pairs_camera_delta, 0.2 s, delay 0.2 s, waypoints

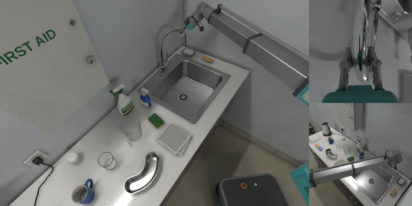R 185 -472 1134, -56 44 70, 9 87 -48, 22. Camera 1864, -10 -59 -80

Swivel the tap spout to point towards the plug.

position x=+3 y=+10 z=-9 rotation rx=+0.6 ry=+2.7 rz=+3.8 grip=-5
